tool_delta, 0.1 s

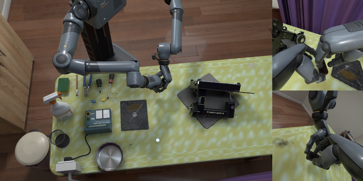R 89 1135 561, 15 99 -4, 89 -11 45, 5, tips 17 31 124, 25 62 125, 6 44 75, -13 40 67. L 109 1158 569, -52 73 -45, -71 -7 70, 32, tips 17 -11 124, 26 -74 125, 6 -45 63, -14 -43 56. Camera 1994, -1 90 43, 100 1 0

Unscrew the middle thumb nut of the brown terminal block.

R500511502500501500499t499500500i500499499m500500499r500500499 L500499499500500500485t506466493i497531490m500500500r500500500
